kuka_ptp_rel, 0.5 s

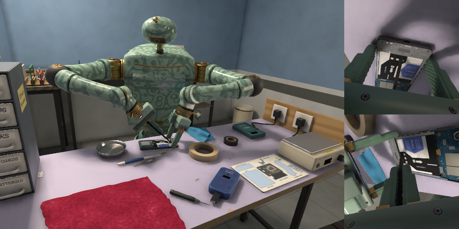R joints 111 39 -101 112 -80 46 -138, 494 -4 58, -7 71 -70, 8 -70 -71, 5. L joints 108 36 -97 118 -117 74 162, 490 50 16, 7 -35 -94, 98 18 1, 74. Torso joints 140. Base. Camera 1277 -30 419, -94 9 -34, 8 100 5

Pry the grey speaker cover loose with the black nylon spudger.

R: PTP_REL {A1 0.02, A2 -1.10, A3 -0.07, A4 -0.20, A5 -0.60, A6 -0.53, A7 1.36}
R: GRIP(0.1)
L: GRIP(71.5)
